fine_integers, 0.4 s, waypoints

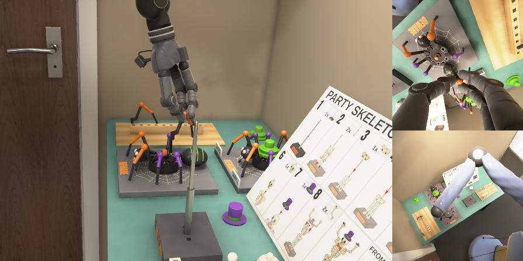R 758 -243 943, 13 -31 -94, 97 26 5, 2, tips 0 -14 176, 15 11 178, -15 11 178. Base. Camera 20 -826 1276, 75 55 -37, 61 -79 8
75789,-24316,94280,17382,22386,-2326,210,0,-1375,17599,1517,1065,17779,-1517,1105,17778,0,0,0

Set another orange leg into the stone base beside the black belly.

75654,-25007,91812,17653,22076,-2414,0,0,-1284,17558,1517,1006,17749,-1517,1024,17740,4,-20,1
